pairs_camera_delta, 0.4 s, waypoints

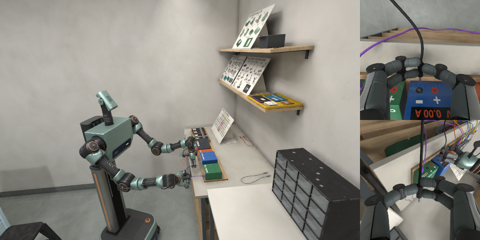R 55 413 1313, 51 22 83, -26 -88 40, 3, tips 0 -12 129, 12 8 130, -12 8 131. L 116 391 1586, 14 92 36, -4 -35 93, 3, tips 0 12 130, 12 -7 130, -12 -9 131. Base. Camera 1800, -8 -93 -35

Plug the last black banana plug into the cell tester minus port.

R: position x=-1 y=+0 z=+0 rotation rx=-0.9 ry=-0.3 rz=-0.7 grip=-3 thumb thumb_x=+0 thumb_y=+11 thumb_z=-7 index index_x=+0 index_y=-8 index_z=-5 middle middle_x=+0 middle_y=-10 middle_z=-6 | L: position x=+1 y=+3 z=+1 rotation rx=-0.1 ry=-0.1 rz=+0.7 grip=-3 thumb thumb_x=+0 thumb_y=-11 thumb_z=-7 index index_x=+0 index_y=+8 index_z=-5 middle middle_x=+0 middle_y=+10 middle_z=-6 | base forward=+0 left=+0 turn_left=+0.0
